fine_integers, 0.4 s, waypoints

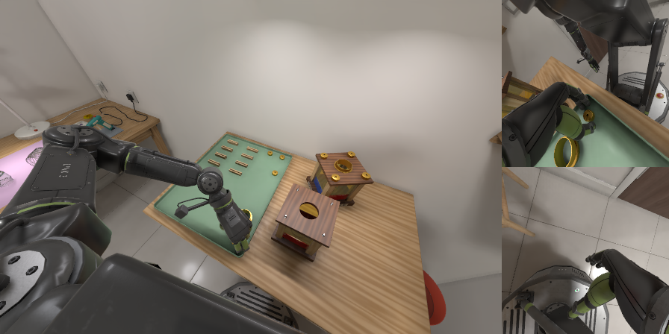R -64 -311 445, 37 52 -77, -37 -67 -64, 96, tips 15 -12 123, 21 106 124, 4 106 125, -13 107 122, -28 104 102. L 250 133 871, -1 -1 -100, 52 85 -1, 33, tips 15 -23 124, 23 -71 126, 6 -70 125, -10 -41 66, -22 -39 60. Base. Head 19 48. Camera 93 26 1423, 63 22 -74, 32 -95 0
-6382,-31135,44506,-23839,6517,-3112,9600,1496,-1204,12306,2110,10569,12423,396,10636,12531,-1253,10672,12162,-2814,10438,10222,25009,13341,87085,-8489,-30185,203,3283,1492,-2275,12431,2328,-7087,12567,628,-7030,12521,-952,-4053,6633,-2157,-3932,6000,0,0,0,3287,8371

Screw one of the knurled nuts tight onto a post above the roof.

-6369,-31148,44497,-23839,6522,-3103,9600,1492,-1200,12307,2112,10562,12425,393,10631,12533,-1256,10666,12164,-2816,10434,10224,25094,13343,87265,-8257,-30236,1,1985,1495,-2928,12433,2330,-6226,12476,603,-6233,12499,-967,-4050,6569,-2093,-3904,5830,25,-56,4,3281,8370
